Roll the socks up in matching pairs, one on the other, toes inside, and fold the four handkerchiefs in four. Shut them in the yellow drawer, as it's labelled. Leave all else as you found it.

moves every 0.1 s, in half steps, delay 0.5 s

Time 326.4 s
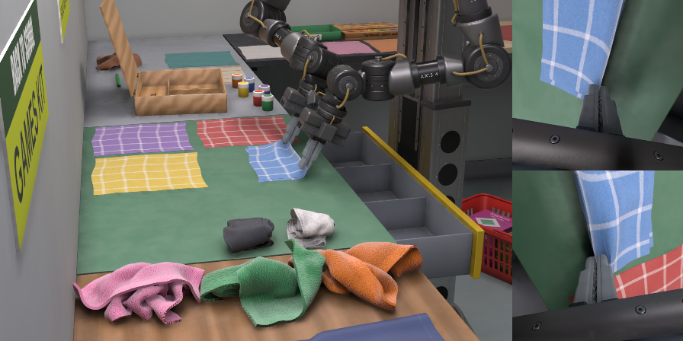C520 R521652725457590492411457484002e508586795 L529652676457590493589543516002e629591675

R502500501502500501506 L500500500499500502507
hold
hold
hold
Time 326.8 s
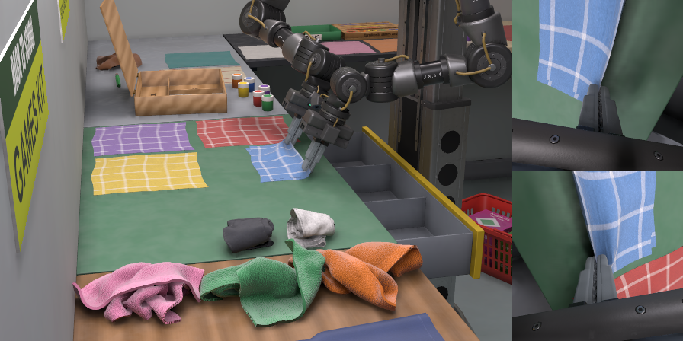C520 R522653725457590492411456484002e507586794 L530653676457590493589543516002e630590675

hold
R500500500500500500508 L500500500500500500506
R502498501
R504498499500500500513 L503498499500500500512
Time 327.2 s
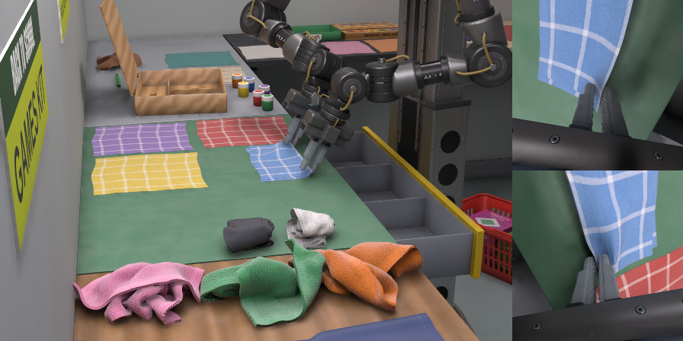C520 R523653725457590493411456484006e508586794 L530653676457590492588544515008e630590675

R504498499 L504496501
R504494501 L506492502501500498500
R508486503 L510488501
R512478502499500496504 L515480501501500496504
R518472502500500494500 L518472504502500494500e510498501
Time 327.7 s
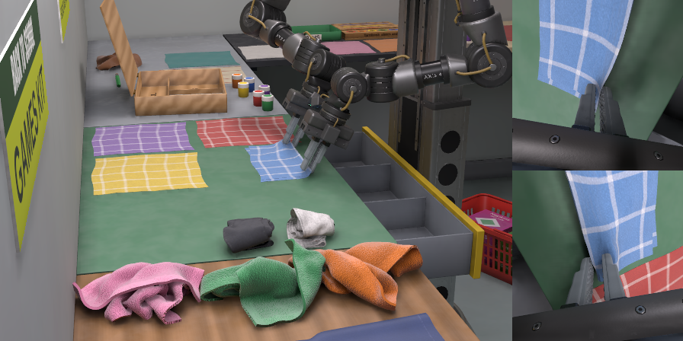C520 R523653725457590493411456484019e508586794 L530653676457590492588544515014e631590675

R518470504501500492500 L516468503501500492500e505500498
R514470503501500492500 L514470503501500492500e498500493
R505476504501500492503 L506476502501496492503
R495484507501500490500 L499486502502488494500
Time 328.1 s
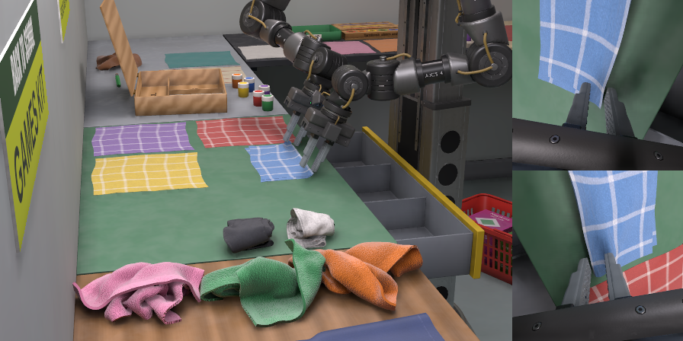C520 R524651725457590493411456484020e507586794 L532651677457590493589543516020e631590675

R481488512504502489500 L494490506506480496500
R469488521503500486500 L490492511506474496500
R463490525502500488500e531510549 L486492514506472496500
R466494524501500490500e528508540 L488496509506474496500
